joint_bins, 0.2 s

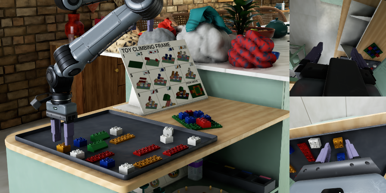R joints -11 36 -115 83 37 -47 80, -172 -202 45, 0 0 -100, -4 100 0, 48. L joints 23 -6 -13 82 1 -105 13, 546 118 326, 0 0 -100, 0 -100 0, 94. Torso joints 683. Base. Camera -1076 -1389 540, 72 66 -24, 68 -74 0

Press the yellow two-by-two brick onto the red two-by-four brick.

127 125 132 120 121 132 132 132 128 128 128 128 128 128 128 255 128 128 128 128
